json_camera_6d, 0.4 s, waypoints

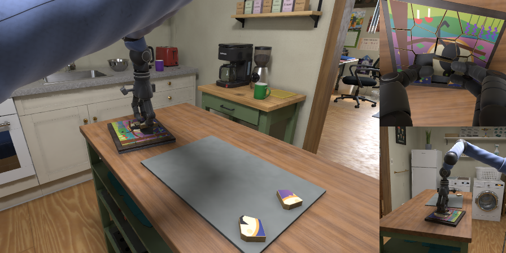R -182 -18 937, -2 91 42, -51 -37 78, 34, tips 0 -30 159, 15 26 160, -15 26 160. Base. Camera 403, 0 -92 -39
{"arm": {"position": [-0.182, -0.018, 0.937], "rotation": [-0.861, 0.198, -0.468, -0.508, -0.370, 0.778], "gripper": 0.034, "thumb": [0.000, -0.030, 0.159], "index": [0.015, 0.026, 0.160], "middle": [-0.015, 0.026, 0.160]}, "base": [0.000, 0.000, 0.000]}

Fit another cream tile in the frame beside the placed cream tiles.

{"arm": {"position": [-0.182, -0.015, 0.939], "rotation": [-0.861, 0.198, -0.468, -0.508, -0.370, 0.778], "gripper": 0.019, "thumb": [0.000, -0.027, 0.158], "index": [0.015, 0.024, 0.159], "middle": [-0.015, 0.024, 0.159]}, "base": [0.000, 0.000, 0.000]}
